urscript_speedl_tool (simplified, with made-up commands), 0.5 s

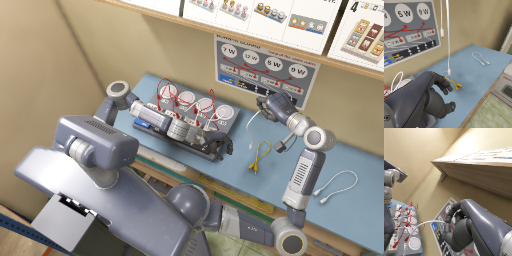R 159 828 607, -34 76 55, -40 -65 65, 0, tips 19 38 107, 21 51 108, 6 45 63, -10 43 56, -22 42 51. L 30 1046 553, 32 87 -38, -77 0 -64, 24, tips 15 -27 124, 24 -67 125, 6 -66 125, -10 -40 66, -21 -39 59. Base. Camera 1202, -8 83 55, 100 9 0

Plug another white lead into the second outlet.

right: speedl(in_tool([0.052, -0.023, -0.020, 0.00, 0.00, 0.00]), a=5)
right: rq_move(255)
right: set_thumb([0.000, 0.000, 0.000])
right: set_index([0.000, 0.000, 0.000])
right: set_middle([0.000, 0.000, 0.000])
right: set_ring([0.000, 0.000, 0.000])
right: set_little([0.000, 0.000, 0.000])
left: speedl(in_tool([-0.032, -0.106, 0.027, 0.00, 0.00, 0.00]), a=5)
left: rq_move(192)
left: set_thumb([0.000, 0.000, 0.000])
left: set_index([0.000, 0.000, 0.000])
left: set_middle([0.000, 0.000, 0.000])
left: set_ring([0.000, 0.000, 0.000])
left: set_little([0.000, 0.000, 0.000])
set_base([0.000, 0.000, 0.000])
